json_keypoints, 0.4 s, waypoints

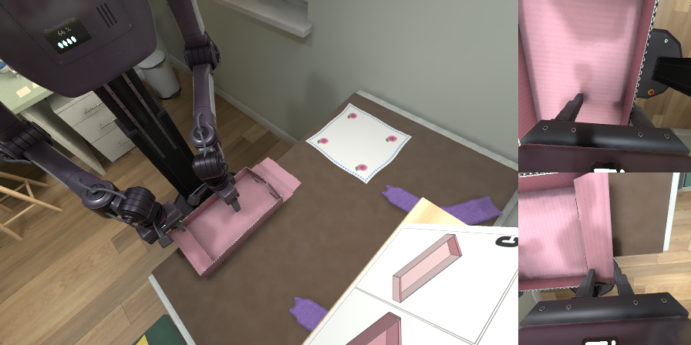R 295 -158 60, 1 0 -100, 0 -100 0, 35. L 311 29 26, 1 0 -100, -100 -1 -1, 79. Base. Camera 701 -61 736, -46 28 -84, 68 72 -14
{"right": {"points": [294.1, -157.9, 179.8, 295.2, -130.3, 59.9, 295.1, -185.2, 59.8]}, "left": {"points": [310.0, 29.5, 146.3, 261.6, 28.7, 25.9, 360.2, 29.7, 26.6]}, "base": [0.0, 0.0, 0.000]}

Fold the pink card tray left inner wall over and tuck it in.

{"right": {"points": [294.9, -162.1, 161.4, 295.6, -138.8, 41.4, 295.5, -185.2, 41.4]}, "left": {"points": [314.4, 30.3, 138.3, 262.5, 29.9, 19.9, 358.8, 30.1, 16.8]}, "base": [-0.1, 0.1, 0.000]}
